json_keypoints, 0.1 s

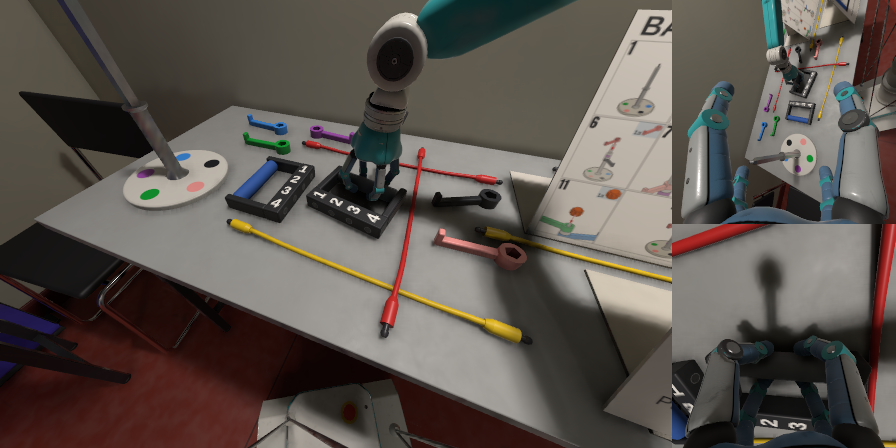R 491 -119 17, 5 7 -100, -100 -6 -6, 34, tips 0 -24 121, 23 0 121, 0 24 121, -24 0 121. L 386 253 452, 26 -71 -66, -94 -35 1, 126, tips 0 73 123, 73 0 123, 0 -73 123, -73 0 123. Base. Head -8 48. Camera 155 -11 294, 66 -9 -74, -14 -99 0
{"right": {"points": [484.4, -127.4, 136.7, 517.7, -117.5, 18.6, 463.4, -120.7, 15.6], "thumb": [0.0, -24.1, 121.4], "index": [23.3, 0.0, 121.3], "middle": [0.0, 23.7, 121.0], "ring": [-24.2, 0.0, 121.5]}, "left": {"points": [354.4, 337.7, 530.7, 317.8, 226.9, 452.5, 454.4, 278.6, 451.7], "thumb": [0.0, 72.7, 123.1], "index": [72.8, 0.0, 123.1], "middle": [0.0, -72.8, 123.1], "ring": [-72.8, 0.0, 123.1]}, "base": [0.0, 0.0, 0.000], "head": [-0.140, 0.838]}

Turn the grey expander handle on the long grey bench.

{"right": {"points": [485.6, -127.6, 136.2, 511.3, -117.0, 17.8, 471.2, -121.1, 15.6], "thumb": [0.0, -18.1, 119.4], "index": [15.3, 0.0, 118.3], "middle": [0.0, 14.7, 118.0], "ring": [-15.2, 0.0, 118.5]}, "left": {"points": [354.1, 337.5, 530.9, 317.5, 226.7, 452.7, 454.1, 278.4, 451.9]}, "head": [-0.138, 0.838]}
